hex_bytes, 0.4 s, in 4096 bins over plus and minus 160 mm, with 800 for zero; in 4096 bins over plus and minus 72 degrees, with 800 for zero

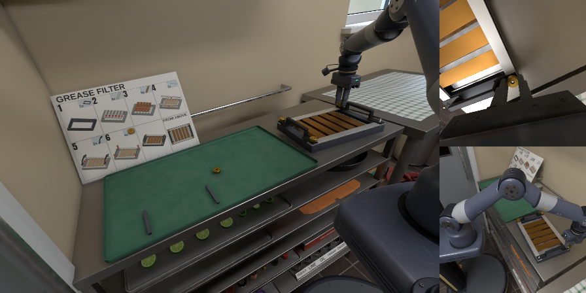R 495 361 868, 0 100 -1, -21 1 98, 24. Base. Camera 417, -5 52 85, 99 10 0

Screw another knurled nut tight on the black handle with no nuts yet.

803806800806805D51E32800800800
